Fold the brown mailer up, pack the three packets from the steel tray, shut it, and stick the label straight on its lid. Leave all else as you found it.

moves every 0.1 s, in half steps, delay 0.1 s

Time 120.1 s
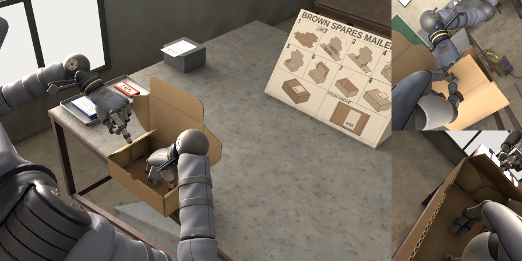C538 R481708463505600506428500570034t515523624i523571625m506572625r490541565l479539558e502691374 L449692493527594478428535560000t532422595i529390621m506460564r490463559l478462554e350682504

hold
hold
Lt500501502i500501501
Lt499515515i498502502m500501512
Lt494544530i497503503m499490540r500499501l500500501
Lt489571528m500459557r500498505l500500503
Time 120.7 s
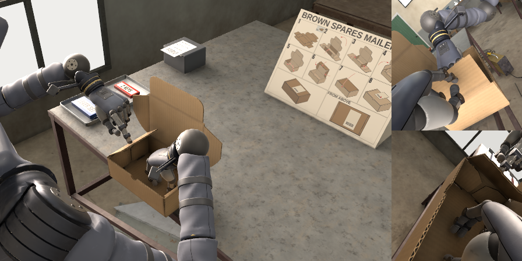C538 R481708463505600506428500570034t515523624i523571625m506572625r490541565l479539558e502691374 L449692493527594478428535560000t531437610i528390622m506462580r490463559l478462554e350682504

Lt487567515i496506503m500436546r500499505l501500503
Lt488549500i497503501m501444521r500499505l501499504
Lt492526496i496503501r500498503
Lt496513497m501489499l500499502
Lm501490499
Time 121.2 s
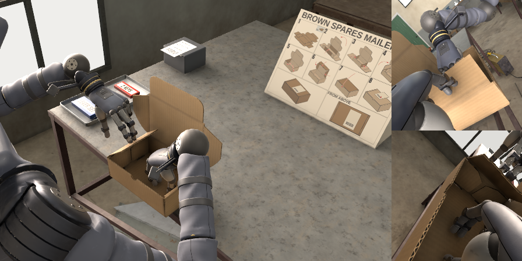C538 R481708463505600506428500570034t515523624i523571625m506572625r490541565l479539558e502691374 L449692494527594478428535560096t515511624i523394624m506401626r490460565l479461559e349682504

Lm500490499
L504502498502500501500t500493501i500509501m500505500
L507502495508500499500t500489501i501515501m500511500
L511500494513500498500t500487501i501514501m500512500
L511502494510500501500t500488500i501512500m500512500
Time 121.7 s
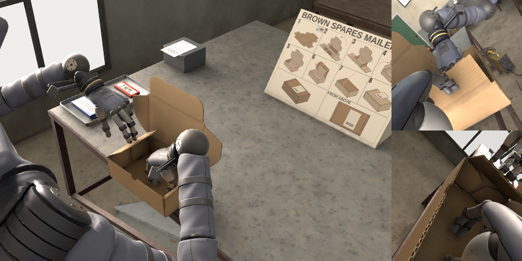C538 R481708463505600506428500570034t515523624i523571625m506572625r490541565l479539558e502691374 L450691493529594483428533561080t515502624i524406625m506406625r490460566l479461559e350682504

L511504494507500504500t500488500i500513500m500512500
L511506494506500505500t500487500i500512500m500512500
L512508492506500505500t500487500i500513500m500512500
L511510491505500507500t500489500i500512500m500511500
L508510494505500507500t500491500m500505500
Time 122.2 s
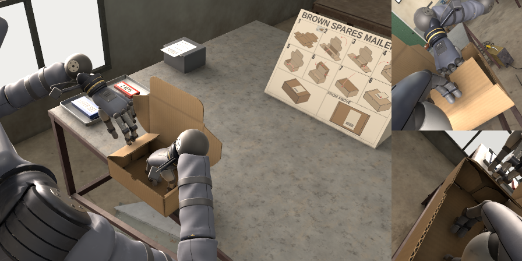C538 R481708463505600506428500570034t515523624i523571625m506572625r490541565l479539558e502691374 L453691491526596487427528563045t515483624i524421625m506424625r490460566l479461559e353682505

L507510495506500508500t500498500i500505500m500504500
L507510495506500508500t500498500i500505500
L510510495506500508500t500497499i500503499m500503499
L510510495506500508500t501488498i499507499m500507498r500500498l500500498
L508510497505500507500t501481495i499510498m500509497r500500497l501500497
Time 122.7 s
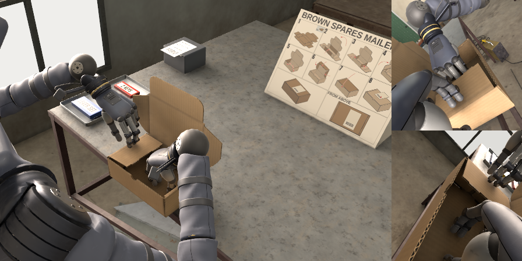C538 R481708463505600506428500570034t515523624i523571625m506572625r490541565l479539558e502691374 L454692489520598492426521563032t515476624i524427625m506430624r490459565l478461559e357681506

L507510495506500505500t501486497i499508499m500507498
L507512498506500505500t499509502i500498501m500495502r500500502l500500502
L507512498505500507500r500500502l500500502
L507514498506500508500i501492503m500493502
L507516498506500508500i501493502r500500501l500500501
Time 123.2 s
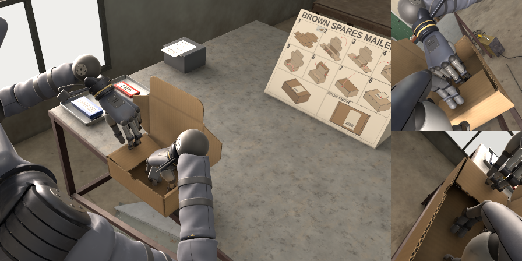C538 R481708463505600506428500570034t515523624i523571625m506572625r490541565l479539558e502691374 L456694488516599496425515564032t515477624i523430625m506429625r491460565l479461559e360681507

L505516497505500507500
L507518495505500507500
L507520495505500507500i500501500m500498502
L507520498505500507500i500503499m500498502
L507518498505500507500m500498502
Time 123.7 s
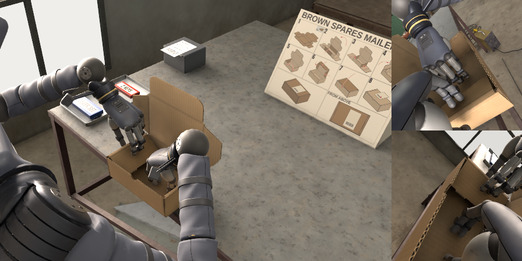C538 R481708462505600506428500570033t515523624i523571625m506572625r490541565l479539558e502691374 L457696487511599500424509565036t515478624i524427626m506428625r491460566l479461560e363681507

L507516498505500507500
L505514497503500505500m500500501
L504516498503500505500m500501500
L504520501505500507500m500502500
L502522504506500508500
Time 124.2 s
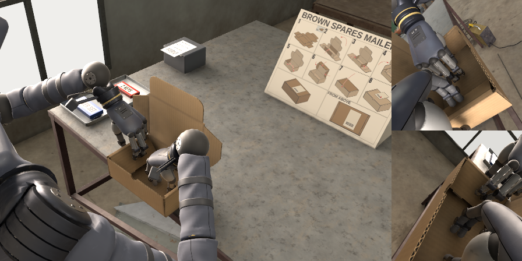C538 R481708463505600506428500570033t515523624i523571625m506572625r490541565l479539558e502691374 L458700486507600504424503565036t515478624i524428625m506427626r491460566l479461560e366681507

Lm500502500
hold
Li499501501
L502504501m500502499
Lt500495500i500499500
hold
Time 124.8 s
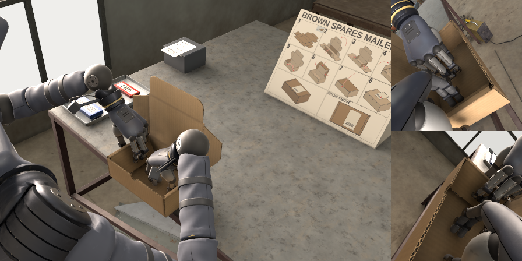C538 R481708463505600506428500570033t515523624i523571625m506572625r490541565l479539558e502691374 L458701486505600505424500565034t515477624i523428626m506428625r491460566l479461560e366681507

L500502503t500495500m500501500
Lt500495500
L499500504t500496500m500501500
Lt500496500m500501500
L500500503t500496500
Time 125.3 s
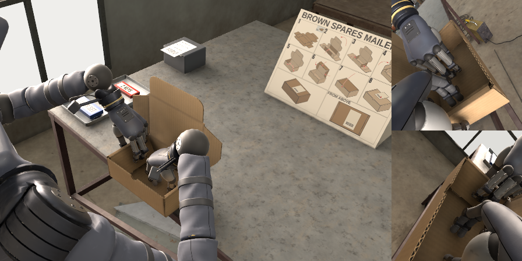C538 R481708463505600506428500570033t515523624i523571625m506572625r490541565l479539558e502691374 L458701487504600505424500565028t515470625i524426625m506427626r491460566l479461560e366681507

L500500503t500498500
Lt501494498i499504499m500505498l500500499
L500500503r499500498
Lt500494498i500505499m500507498l500499498
L500498503t500493498i500505500r500500498
Lt500492498m499506499r500500498l501499498
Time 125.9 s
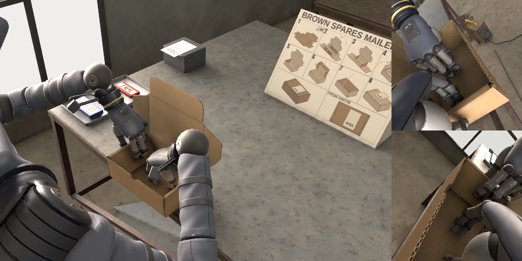C538 R481708463505600506428500570034t515523624i523571625m506572625r490541565l479539558e502691374 L457701487504600505424500565023t515467624i524429625m507429625r490460564l478460558e366681507

Lt500491498
L500498500t501490497i499505499m500506499r500499498
Lt501489497i499506499l500500499
L502500501t501488496m500507498l500500499
L502506501t501487496i500506499m499507498r500500499l500500499
